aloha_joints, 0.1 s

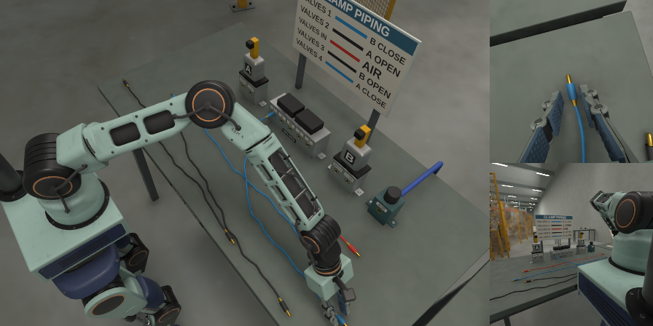R joints 20 68 -45 83 51 28 9, 419 -544 25, 2 -43 -90, -100 -5 0, 30. Torso joints 437. Base. Camera 79 -606 1008, 35 47 -81, 80 -59 0
[0.347, 1.191, -0.791, 1.449, 0.894, 0.480, 0.154, 0.21, 0.437, 0.000, 0.000, 0.000]

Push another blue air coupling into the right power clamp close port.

[0.347, 1.193, -0.790, 1.448, 0.894, 0.479, 0.155, 0.00, 0.437, 0.000, 0.000, 0.000]
